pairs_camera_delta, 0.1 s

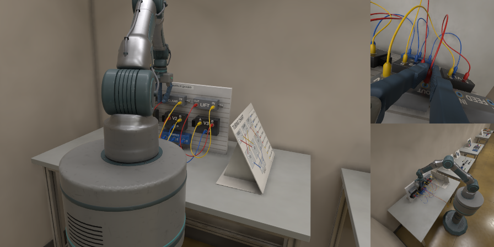R -124 -113 1405, -2 95 32, -92 -14 36, 11. Base. Camera 593, 3 -95 -31

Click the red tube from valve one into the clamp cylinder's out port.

position x=+0 y=+0 z=+2 rotation rx=+0.1 ry=-0.1 rz=+0.0 grip=-3 | base forward=+0 left=+0 turn_left=+0.0
